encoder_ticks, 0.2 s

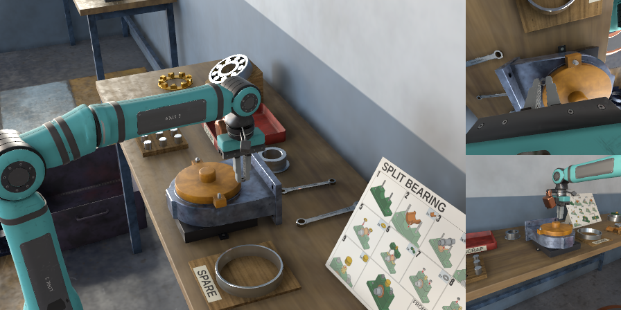R joints 2 -9 104 0 85 -78, 568 -16 153, -1 0 -100, -97 24 1, 12. Camera -222 -1222 1054, 46 73 -50, 83 -56 -5
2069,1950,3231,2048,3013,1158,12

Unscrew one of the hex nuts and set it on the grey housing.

2069,1979,3223,2049,2991,1471,0
